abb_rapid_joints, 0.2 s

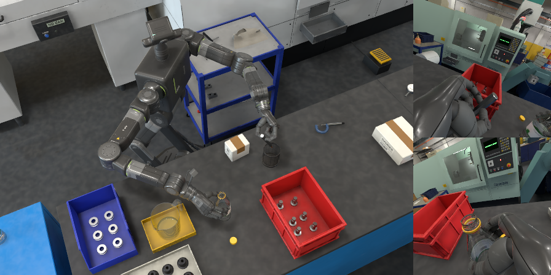R joints 86 97 -90 97 -92 23 -112, 489 -541 138, 61 54 -58, 67 -74 1, 55, tips 15 10 124, 20 79 126, 4 82 125, -12 81 122, -28 76 109. L joints 82 -4 -64 62 64 -40 68, 572 -257 243, -10 -84 -53, -97 20 -13, 2, tips 18 -34 106, 19 -57 107, 7 -45 63, -10 -43 56, -22 -42 51. Torso joints 383. Camera 752 -1236 1641, -24 53 -81, 93 36 -5
T_ROB_R: MoveAbsJ [85.8,96.9,-90.4,96.7,-91.6,22.6,-112.0], vmax, fine, tool0;
T_ROB_R: g_MoveTo 55.3;
T_ROB_R: Set_thumb [15.2,10.2,124.5];
T_ROB_R: Set_index [20.1,79.2,125.7];
T_ROB_R: Set_middle [4.1,81.8,125.4];
T_ROB_R: Set_ring [-12.3,81.1,121.5];
T_ROB_R: Set_little [-27.9,76.5,109.2];
T_ROB_L: MoveAbsJ [82.3,-4.2,-63.7,62.0,64.3,-39.6,68.3], vmax, fine, tool0;
T_ROB_L: g_MoveTo 1.7;
T_ROB_L: Set_thumb [18.2,-34.3,105.6];
T_ROB_L: Set_index [18.8,-57.2,107.1];
T_ROB_L: Set_middle [6.8,-44.7,63.0];
T_ROB_L: Set_ring [-10.5,-42.6,55.9];
T_ROB_L: Set_little [-22.0,-41.8,50.7];
Set_torso [383.2];

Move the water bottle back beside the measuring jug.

T_ROB_R: MoveAbsJ [85.8,97.0,-90.2,97.2,-92.5,22.8,-111.0], vmax, fine, tool0;
T_ROB_R: g_MoveTo 40.6;
T_ROB_R: Set_thumb [15.7,28.2,122.5];
T_ROB_R: Set_index [19.5,68.8,124.6];
T_ROB_R: Set_middle [4.2,77.0,124.9];
T_ROB_R: Set_ring [-12.7,78.6,121.0];
T_ROB_R: Set_little [-27.8,76.3,109.2];
T_ROB_L: MoveAbsJ [82.3,-4.0,-63.8,62.6,64.0,-39.9,68.8], vmax, fine, tool0;
T_ROB_L: g_MoveTo 0.0;
T_ROB_L: Set_thumb [21.3,-54.3,94.8];
T_ROB_L: Set_index [23.5,-36.2,90.0];
T_ROB_L: Set_middle [6.8,-44.8,62.9];
T_ROB_L: Set_ring [-10.7,-42.9,55.8];
T_ROB_L: Set_little [-21.6,-41.8,50.6];
